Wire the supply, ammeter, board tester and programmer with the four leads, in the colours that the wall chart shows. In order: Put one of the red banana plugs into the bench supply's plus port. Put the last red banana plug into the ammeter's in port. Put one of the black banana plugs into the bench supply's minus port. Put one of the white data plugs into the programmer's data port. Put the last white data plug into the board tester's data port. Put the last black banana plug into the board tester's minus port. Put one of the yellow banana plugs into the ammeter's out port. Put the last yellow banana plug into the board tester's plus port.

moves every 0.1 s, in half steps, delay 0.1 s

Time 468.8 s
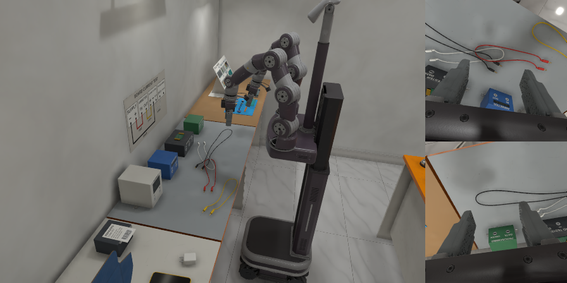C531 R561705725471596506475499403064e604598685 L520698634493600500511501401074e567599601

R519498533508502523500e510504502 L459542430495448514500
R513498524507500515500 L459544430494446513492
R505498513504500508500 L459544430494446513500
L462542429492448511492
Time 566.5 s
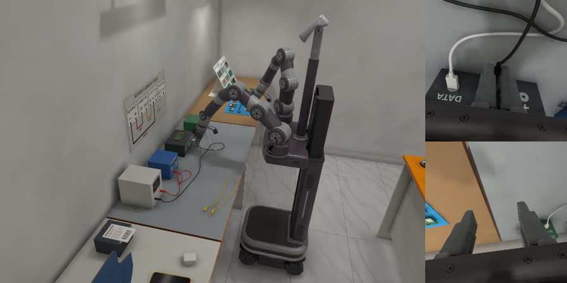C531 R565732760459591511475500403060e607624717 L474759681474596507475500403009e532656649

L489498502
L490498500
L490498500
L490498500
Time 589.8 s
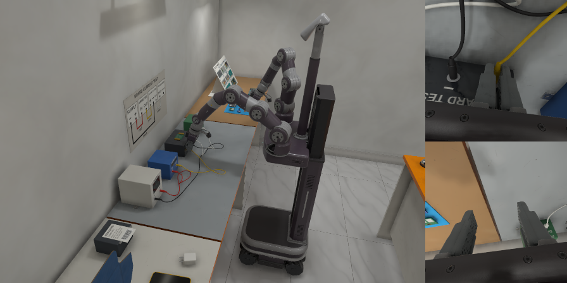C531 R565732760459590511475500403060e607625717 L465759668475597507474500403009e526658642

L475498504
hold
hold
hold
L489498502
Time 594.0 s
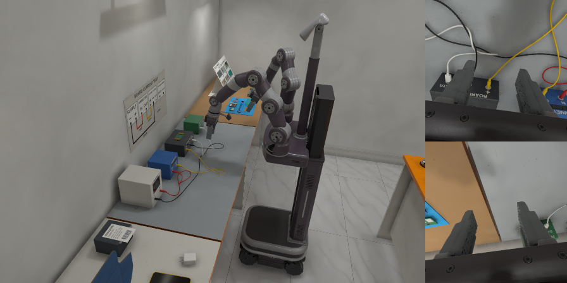C531 R565732760459591511475500403060e607625717 L498729659486599504474500403060e553630632

done
